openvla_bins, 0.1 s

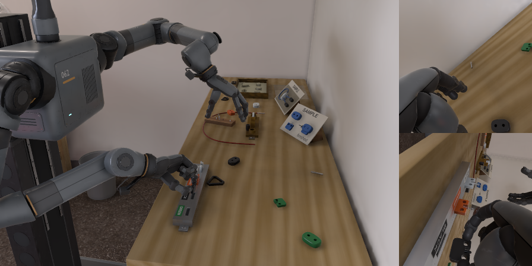R -11 148 997, 83 56 -4, 35 -45 82, 15, tips 17 24 107, 26 67 109, 6 44 68, -13 41 61. L 86 -57 1173, 2 91 40, -98 -7 21, 96, tips 17 13 122, 29 -106 123, 6 -107 125, -18 -107 121. Base. Camera 592, -2 -91 -40

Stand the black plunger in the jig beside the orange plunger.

128 128 128 128 128 127 33 128 128 128 128 128 128 128 128 128 128 128 128 128 128 128 128 128 128 255 128 128 128 128 128 128 128 128 128 128 128 128 128 128 128
